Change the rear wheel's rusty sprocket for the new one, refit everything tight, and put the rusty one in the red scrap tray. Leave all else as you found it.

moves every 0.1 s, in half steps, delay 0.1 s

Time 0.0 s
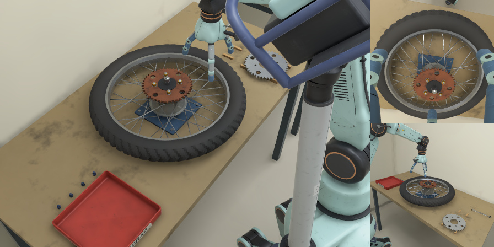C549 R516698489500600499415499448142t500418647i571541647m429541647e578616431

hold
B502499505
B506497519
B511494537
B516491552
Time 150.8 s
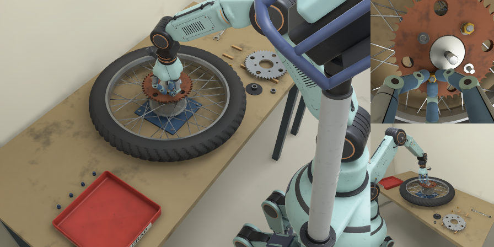C549 R484735493499600510598499520011t500486647i512507647m490506647e551630451

Rt500510496i489494494m508496495
R500502500500492500500t500510496i488493494m509495495
R500502500501452496500i489493494
R500502500501408490500t500508496
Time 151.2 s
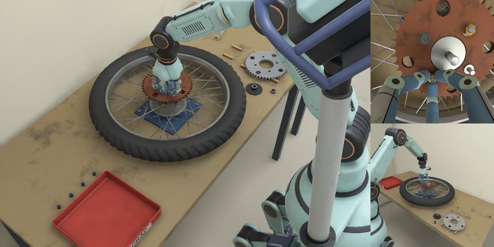C549 R484735493498600510596499527008t500488647i511507647m490506646e551629451

R500502500500388488500m510495495
R502502500500386488500
R502502500502384488500
R500502500502386488500
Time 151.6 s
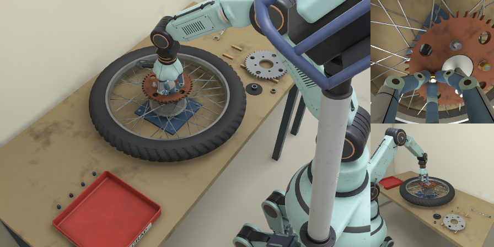C549 R484735493498600509545492589008t500488646i510508647m490506647e551629451

R500502500502386488500
R500502500500386488500t500507497i491491494m511495494
R500502500500384488500
R500502500502384488500
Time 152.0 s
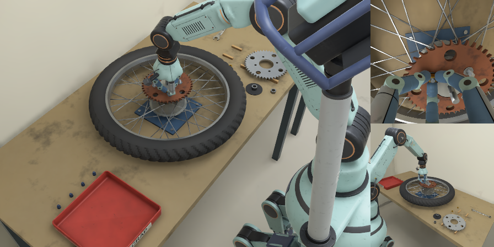C549 R484735493498600509460491591008t500489646i510508647m489506647e551629451

R500502500502386488500
R500502500502386488500
R500502500500386488500
R500502500500386488500
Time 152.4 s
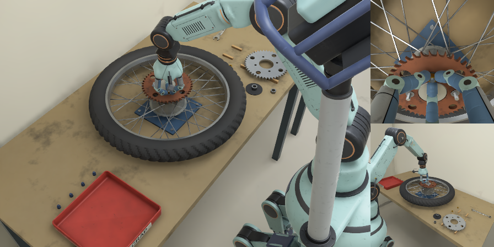C549 R484735493498600510404496528008t500488647i510507647m489506647e551629451

R502502500502386488500
R502502498502386488500i493491495
R500502498502388488500
R500502500502386488500
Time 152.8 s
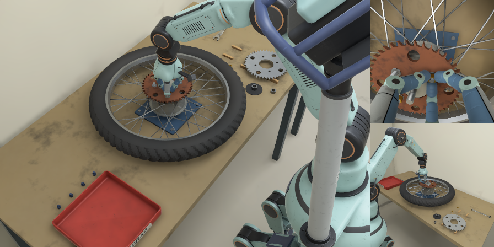C549 R484735493499600509416504445008t500488647i509507646m489506647e551629451

R502502500502386488500
R502502500500386488500
R502502500500384488500
R502502500502386488500
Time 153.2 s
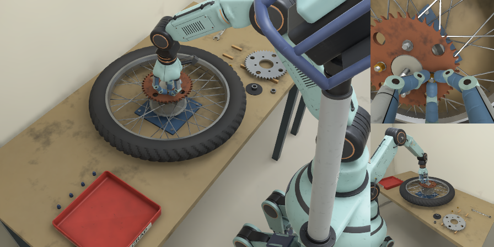C549 R484735493499600509489509401008t500487647i510506646m489505646e551630451

R502500500502386488500
R500500500501396490500
R500502502501436494500
R500502502502476498500
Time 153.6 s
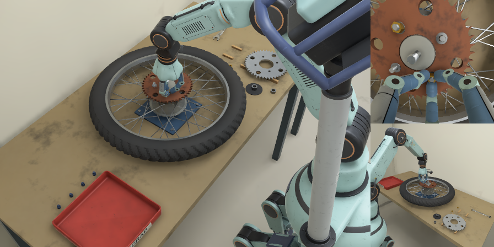C549 R484735493499600509563508423008t500487647i511506646m490505646e551630451

hold
hold
R500500500500502500500t500507497i494495497m508497496
R500498500t500502499i498498499m503499499
R500490502t500499500i501500500m499501500
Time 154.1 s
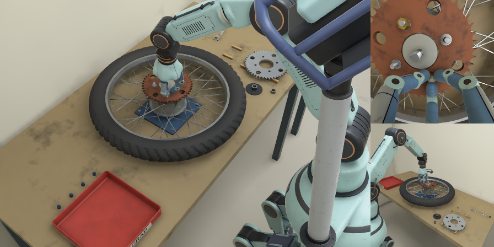C549 R484735493499600510567508426009t500487647i511506647m490505646e551629451

R500480502500508500500t500497500i503501500m497502500
R500484500499548506500t500495500i504502500m496502500
R500494500499592510500
R500500500499610510500t500498500i502502500
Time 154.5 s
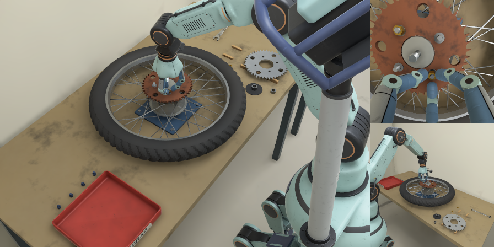C549 R484732493498600509545509411016t500483647i514507647m487507646e552629450

R500500500498614512500t500500499m499501500
R500500500498614512500
R500500500500614512500
R500500500499616510500
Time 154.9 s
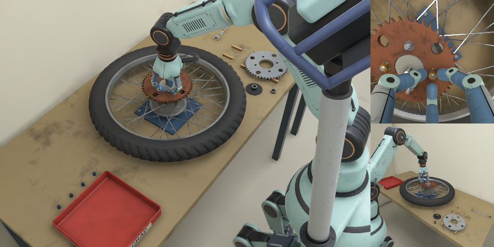C549 R484732493498600510462508408019t500482647i515509647m485508647e552628450

R500500500498614512500
R500500500498614512500
R500500500498614512500
R500500500500614512500
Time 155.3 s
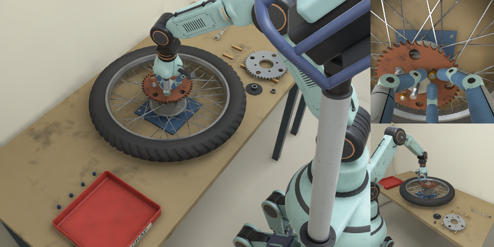C549 R484732493499600510405501470019t500482646i515509647m485508647e552629450

R500500500500614512500
R500500500498616512500
R500500500498614512500
R500500500498614512500
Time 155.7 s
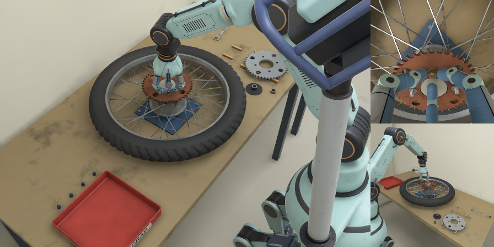C549 R484732493499600510416494553019t500482646i515509647m485508647e552628450

R500500500498616512500
R500500500500614512500
R500500500500614512500
R500500500498614512500
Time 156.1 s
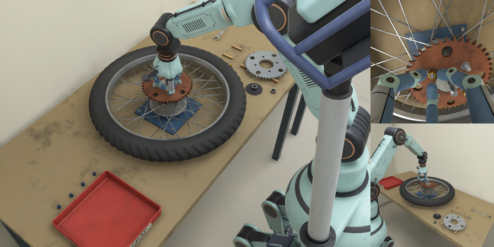C549 R484732493499599510487490599019t500482646i515509647m485508647e552629450

R500500500498614512500
R500500500498614512500
R500500500500616512500
R500500500499614510500
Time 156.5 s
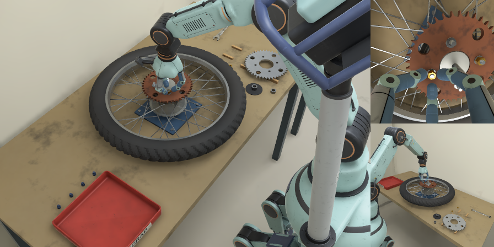C549 R484732493498600509568494574019t500482646i515509647m485508647e552629450

R500502500497606510500
R500508500499566508500
R500516500500524502500
R500514500
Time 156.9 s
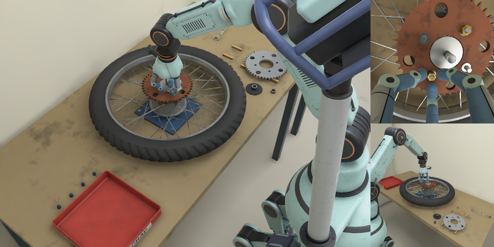C549 R484734493499600510598500520019t500482646i515509647m485508647e552629451

R500508500
R500504500
R500502500
Rm499501500
hold
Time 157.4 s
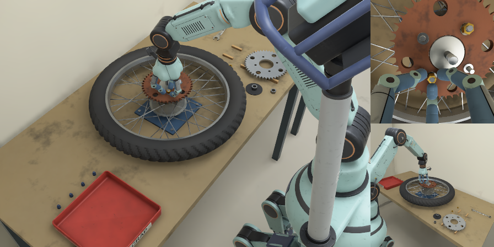C549 R484735493499600509598499520019t500482646i515509647m485508646e551630451

Rt500505500i495497500m503498501
hold
Rt500505500
Rt500501500m505498500
Rt500499500i499500500m505497500
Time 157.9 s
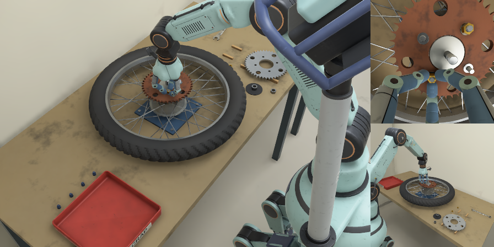C549 R484735493499600509598499520011t500486647i512507647m488507647e551630451

Rt500502499i498499499m501499499
Rt500506498i493496496m504498497
Rt500509496i489493494m508496495
R500502500500492500500t500506497i492495495m507496496
R500500500501452496500i492495496
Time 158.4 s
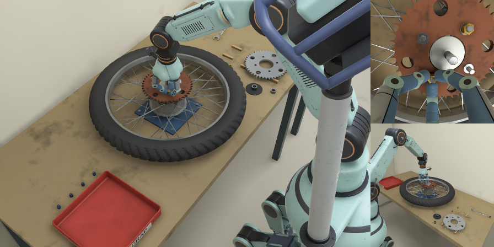C549 R484735493499600509598499521009t500487646i511506647m490506646e551630451

R500500500501408492500
R500500500500390488500t500506497
R500500500502388488500t500507497i491493495m508496496
R500500498502384488500i490493494m509495495
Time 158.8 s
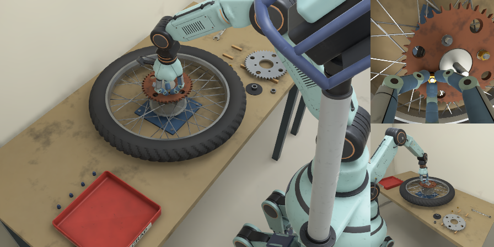C549 R484735493499600509563493577009t500487646i510507647m490505646e551630451

R500500498500386488500m510495495
R500500500500386488500i490492494
R500500500500386488500
R502500500500386488500
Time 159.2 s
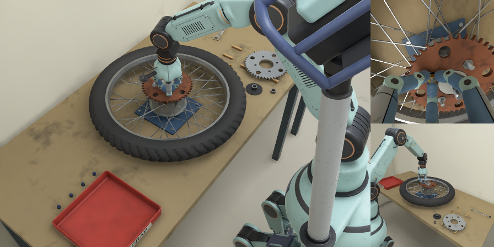C549 R484735493499600510481490598008t500488646i510507647m489506647e551630451

R502500500500386488500
R500500498502386488500
R500500498502386488500
R502500500500386488500
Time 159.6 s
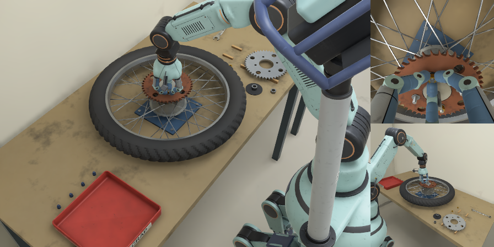C549 R484735493499599510413494549008t500488646i510507646m489506647e551630451

R502500500500386488500i492492495m512495494
R502500500500386488500
R502500500502386488500
R502500500502386488500
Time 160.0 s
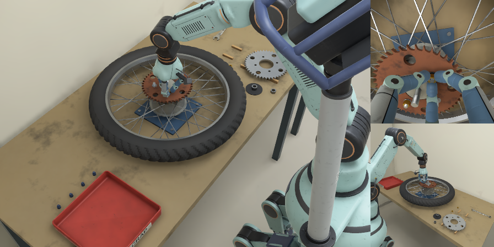C549 R484735493499600509406502465008t500488646i510507646m489506647e551630451

R502500500500386488500
R502500500500384488500
R502500500502384488500
R502500500502386488500
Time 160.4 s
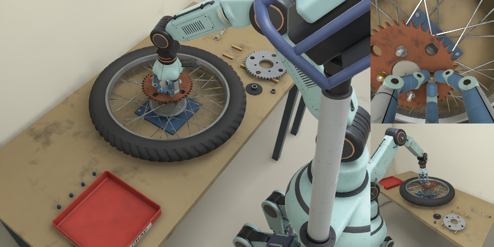C549 R484735493499600509467508406008t500487646i510506646m489506647e551629451

R500500500502386488500
R500500500500388488500
R500500500501394490500
R500500502501434494500
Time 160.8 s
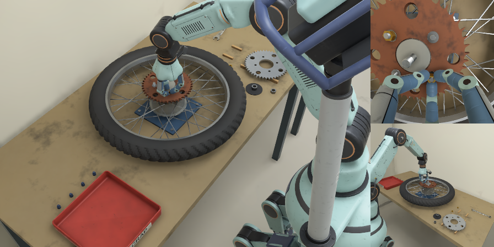C549 R484735493499600509550508414008t500487647i510505646m490505647e551630451

R500500502502476498500
hold
hold
R500500500t500504498i496497498m505498497
R500498500t500499500i499500500m500499500
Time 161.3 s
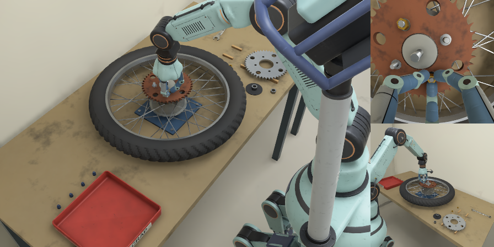C549 R484735493499600510566508426008t500487647i510505647m490505647e551629451

R500488500t500498500i502501500m498501500
R500480500500508502500t500496500i504502500m497502500
R500484500499548506500t500496500m497502500
R500494500497592508500t500498500i503502500m497502500
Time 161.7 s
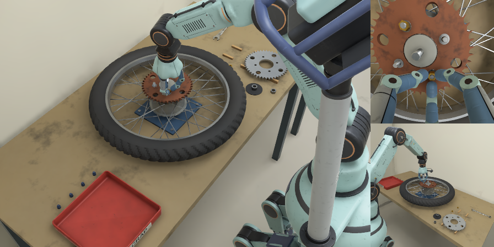C549 R484732493498599510560509421014t500483647i513507647m488506647e552629450

R500500502497610510500m498502500
R500502500500614512500
R500500500500614512500m499501500
R500500500500614512500
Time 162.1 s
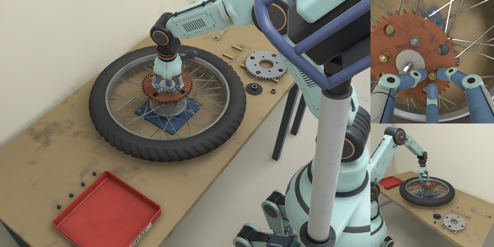C549 R484732493498600510483509402019t500482647i515508647m485508647e552628450

R500500500498616512500
R500500500498616512500
R500500500497616510500
R500500500497612510500
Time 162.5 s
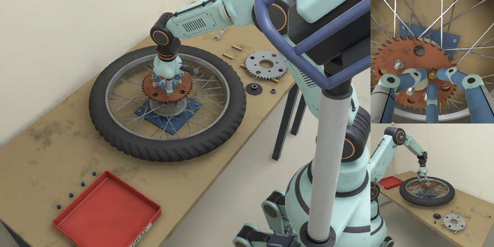C549 R484732493499600510413504451019t500482647i515508647m485509647e552628450

R500500500500614512500
R500500500500614512500
R500500500498614512500
R500500500498614512500
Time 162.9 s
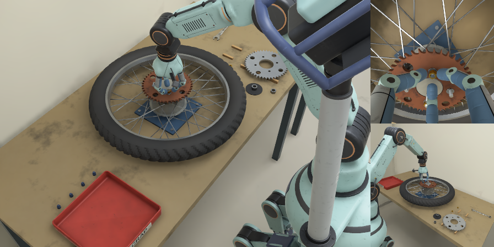C549 R484732493499600510406496534019t500482647i515508647m485509647e552628450

R500500500500614512500
R500500500500614512500
R500500500500614512500
R500500500498614512500
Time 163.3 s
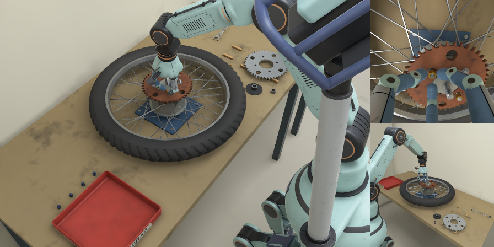C549 R484732493499600510466490594019t500482647i515508647m485509647e552628450

R500500500498614512500
R500500500500614512500
R500500500500614512500
R500500500498616512500
